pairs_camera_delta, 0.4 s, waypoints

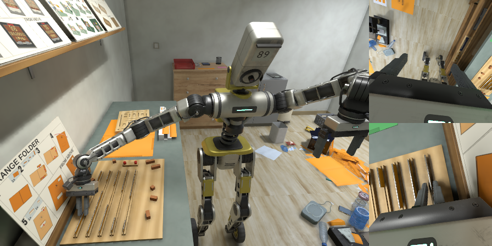R -420 368 822, 3 100 -3, -100 2 -7, 15. L 477 93 633, -2 88 48, -99 4 -12, 110. Base. Camera 1603, 2 -88 -48

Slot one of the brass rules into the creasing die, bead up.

R: position x=+0 y=+0 z=+0 grip=-15 | L: position x=+0 y=+0 z=+0 | base forward=+0 left=+0 turn_left=+0.0
